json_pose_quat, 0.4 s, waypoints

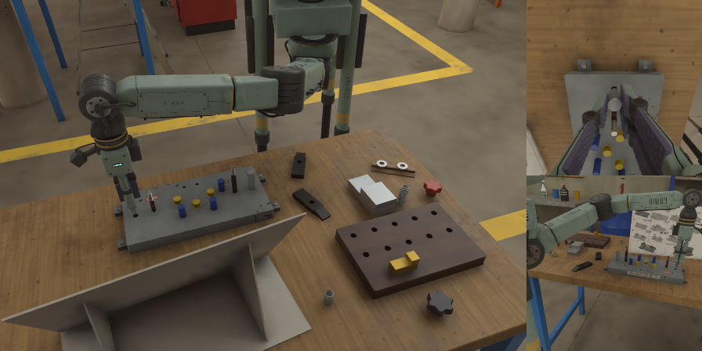R 645 -459 90, 0 0 -100, -97 -25 0, 16. Base. Camera 1359 -198 731, -76 3 -65, 6 100 -2
{"arm": {"position": [0.645, -0.459, 0.090], "rotation": [0.000, 0.792, -0.611, 0.000], "gripper": 0.016}, "base": [0.000, 0.000, 0.000]}

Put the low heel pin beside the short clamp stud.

{"arm": {"position": [0.646, -0.458, 0.077], "rotation": [0.001, 0.792, -0.611, 0.001], "gripper": 0.008}}
